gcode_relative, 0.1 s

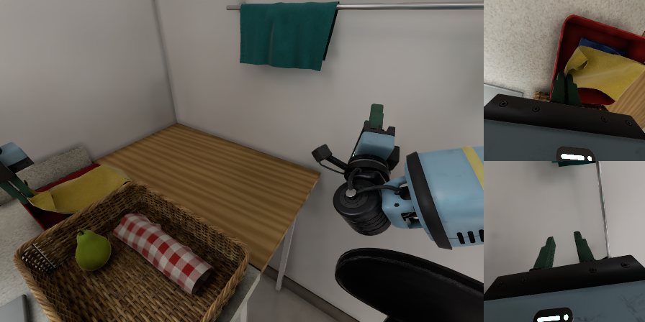R 628 -182 1208, 90 -23 37, -36 10 93, 36. L 446 588 1028, 11 -4 -99, 91 -41 12, 3. Base. Head 10 35. Camera 168 15 1392, 81 14 -57, 17 -99 0

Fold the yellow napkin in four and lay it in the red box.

T2 G91 G1 X-0.5 Y0.3 Z4.1 A0.4 B0.4 C0.0 S0.2
